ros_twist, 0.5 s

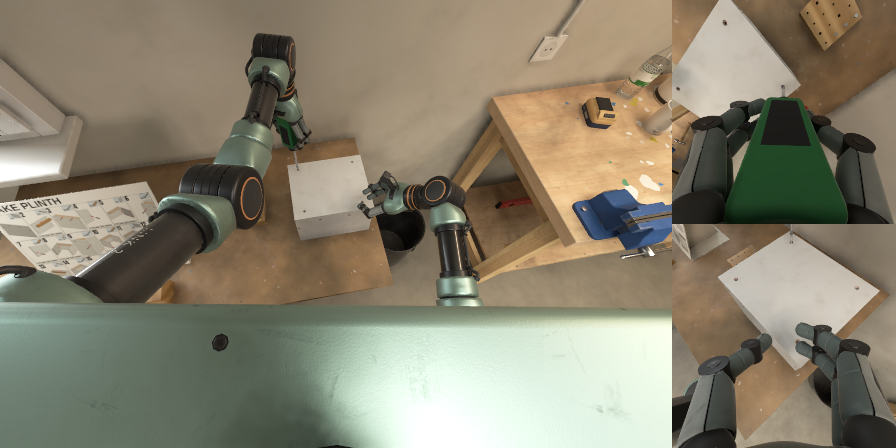R 506 -81 219, 35 63 -70, 87 -49 0, 25, tips 0 -22 146, 12 21 146, -12 21 147. L 646 127 307, 0 1 -100, 56 83 1, 35, tips 0 26 145, 12 -26 146, -12 -26 146. Base. Camera 114 0 897, 42 0 -91, 1 -100 0

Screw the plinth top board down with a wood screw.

right_twist: {linear: {x: 0.001, y: 0.000, z: -0.001}, angular: {x: 0.00, y: 0.00, z: 0.00}}
right_gripper: {position: 0.026}
right_thumb: {thumb_x: 0.000, thumb_y: 0.000, thumb_z: 0.000}
right_index: {index_x: 0.000, index_y: 0.000, index_z: 0.000}
right_middle: {middle_x: 0.000, middle_y: 0.000, middle_z: 0.000}
left_twist: {linear: {x: 0.002, y: 0.001, z: 0.007}, angular: {x: 0.00, y: 0.00, z: 0.00}}
left_gripper: {position: 0.020}
left_thumb: {thumb_x: 0.000, thumb_y: 0.000, thumb_z: 0.000}
left_index: {index_x: 0.000, index_y: 0.000, index_z: 0.000}
left_middle: {middle_x: 0.000, middle_y: 0.000, middle_z: 0.000}
cmd_vel: {linear: {x: 0.000, y: 0.000}, angular: {z: 0.000}}
